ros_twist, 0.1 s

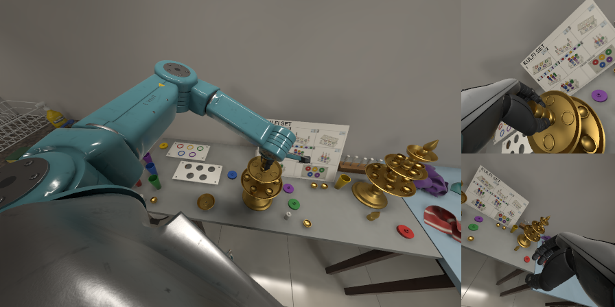R 409 -353 417, 1 1 -100, 98 20 1, 30, tips 15 25 124, 24 70 125, 6 70 125. L 471 185 255, 0 0 -100, -82 -58 0, 20, tips 16 -29 124, 24 -64 125, 6 -65 125. Base. Head 39 46. Camera 90 50 700, 55 44 -72, 63 -78 0

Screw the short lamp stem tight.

right_twist: {linear: {x: 0.000, y: 0.000, z: 0.000}, angular: {x: 0.00, y: 0.00, z: 0.00}}
right_gripper: {position: 0.030}
right_thumb: {thumb_x: 0.000, thumb_y: 0.000, thumb_z: 0.000}
right_index: {index_x: 0.000, index_y: 0.000, index_z: 0.000}
right_middle: {middle_x: 0.000, middle_y: 0.000, middle_z: 0.000}
left_twist: {linear: {x: -0.005, y: 0.000, z: -0.001}, angular: {x: -0.02, y: 0.07, z: -2.03}}
left_gripper: {position: 0.005}
left_thumb: {thumb_x: 0.000, thumb_y: 0.000, thumb_z: 0.000}
left_index: {index_x: 0.000, index_y: 0.000, index_z: 0.000}
left_middle: {middle_x: 0.000, middle_y: 0.000, middle_z: 0.000}
cmd_vel: {linear: {x: 0.000, y: 0.000}, angular: {z: 0.00}}
head: {pan: 0.00, tilt: 0.00}
